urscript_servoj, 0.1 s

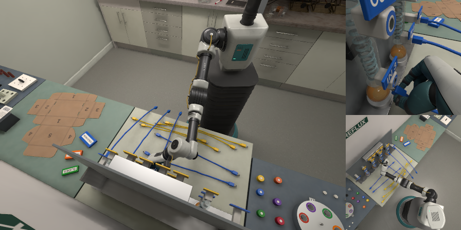R joints 58 12 33 -39 -69 122, 676 -490 884, 52 -19 -83, -35 -94 0, 4, tips 17 33 124, 16 58 125, 7 45 62, -11 44 56, -22 42 50. Torso joints 313. Base. Camera 872 -352 1679, -57 -4 -82, -2 100 -4
servoj([1.0060, 0.2070, 0.5766, -0.6827, -1.2089, 2.1252])
rq_move(245)
set_thumb([0.017, 0.033, 0.124])
set_index([0.016, 0.058, 0.125])
set_middle([0.007, 0.045, 0.062])
set_ring([-0.011, 0.044, 0.056])
set_little([-0.022, 0.042, 0.050])
set_torso([0.313])
set_base([0.000, 0.000, 0.0000])

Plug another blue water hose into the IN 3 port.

servoj([0.9824, 0.2089, 0.6472, -0.6681, -1.2455, 2.0961])
rq_move(255)
set_thumb([0.020, 0.059, 0.113])
set_index([0.021, 0.033, 0.113])
set_middle([0.007, 0.045, 0.063])
set_ring([-0.010, 0.043, 0.056])
set_base([0.000, 0.000, 0.0004])
